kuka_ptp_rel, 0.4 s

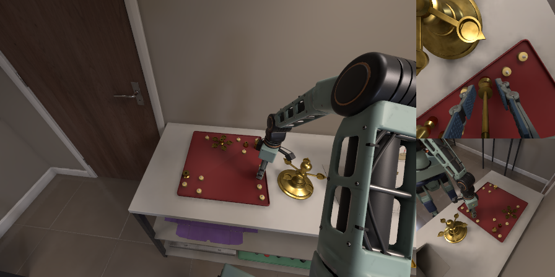R joints -3 45 14 100 -15 38 -58, 526 119 58, 0 0 -100, -99 12 0, 47. Torso joints 407. Camera -4 166 727, 66 27 -70, 38 -93 0

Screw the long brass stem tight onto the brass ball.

PTP_REL {A1 0.00, A2 0.05, A3 -0.01, A4 -0.03, A5 -0.01, A6 -0.02, A7 0.01}
GRIP(0.0)
